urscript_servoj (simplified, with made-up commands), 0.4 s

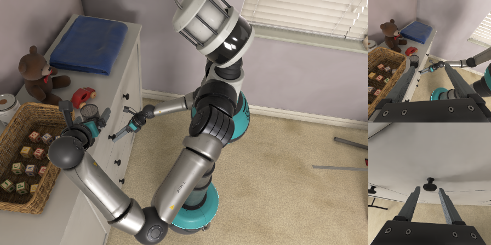R joints 3 9 -22 70 -144 25 2, 440 -49 102, 63 40 -66, 12 -89 -44, 49. L joints 27 59 4 113 -65 87 -17, 366 185 586, 22 -82 -52, -86 -41 29, 80. Torso joints 365. Camera 58 597 1199, 5 -61 -79, -97 -22 10
right: servoj([0.0554, 0.1522, -0.3819, 1.2292, -2.5149, 0.4322, 0.0340])
right: rq_move(99)
left: servoj([0.4690, 1.0304, 0.0764, 1.9713, -1.1306, 1.5123, -0.2971])
left: rq_move(0)
set_torso([0.365])

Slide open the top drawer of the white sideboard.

right: servoj([0.1282, 0.1302, -0.4145, 1.1056, -2.4655, 0.3844, -0.0032])
left: servoj([0.4692, 1.0303, 0.0761, 1.9701, -1.1302, 1.5129, -0.2981])
